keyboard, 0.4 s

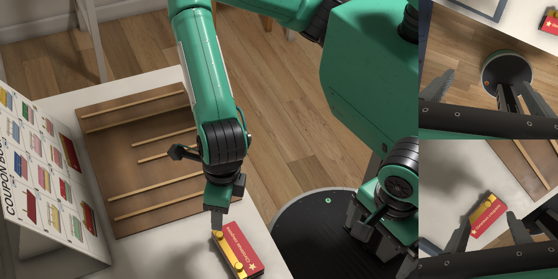R 21 934 637, 0 100 1, 20 -1 98, 60. L 282 826 492, 0 100 0, -55 0 84, 110. Base. Camera 1059, 0 75 66, 100 0 0

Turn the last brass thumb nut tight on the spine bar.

R> r37 s1
